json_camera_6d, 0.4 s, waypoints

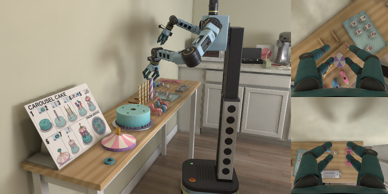R 136 -485 2405, -46 77 44, 39 -27 88, 34, tips 19 -25 131, 19 25 131, -19 25 131, -19 -25 131. L 32 -135 1921, -21 71 67, 89 -14 43, 44, tips 19 30 131, 19 -30 131, -19 -21 131, -19 21 131. Base. Camera 1483, 0 -96 -29
{"right": {"position": [0.136, -0.485, 2.405], "rotation": [-0.799, -0.576, 0.176, 0.390, -0.273, 0.880], "gripper": 0.034, "thumb": [0.019, -0.025, 0.131], "index": [0.019, 0.025, 0.131], "middle": [-0.019, 0.025, 0.131], "ring": [-0.019, -0.025, 0.131]}, "left": {"position": [0.032, -0.135, 1.921], "rotation": [-0.396, -0.694, 0.601, 0.893, -0.138, 0.428], "gripper": 0.044, "thumb": [0.019, 0.030, 0.131], "index": [0.019, -0.030, 0.131], "middle": [-0.019, -0.021, 0.131], "ring": [-0.019, 0.021, 0.131]}, "base": [0.000, 0.000, 0.000]}

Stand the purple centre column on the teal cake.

{"right": {"position": [0.136, -0.485, 2.405], "rotation": [-0.799, -0.576, 0.176, 0.390, -0.272, 0.880], "gripper": 0.034, "thumb": [0.019, -0.025, 0.131], "index": [0.019, 0.025, 0.131], "middle": [-0.019, 0.025, 0.131], "ring": [-0.019, -0.025, 0.131]}, "left": {"position": [0.032, -0.142, 1.918], "rotation": [-0.396, -0.694, 0.601, 0.893, -0.137, 0.429], "gripper": 0.045, "thumb": [0.019, 0.031, 0.130], "index": [0.019, -0.030, 0.131], "middle": [-0.019, -0.004, 0.125], "ring": [-0.019, 0.004, 0.125]}, "base": [0.000, 0.000, 0.000]}
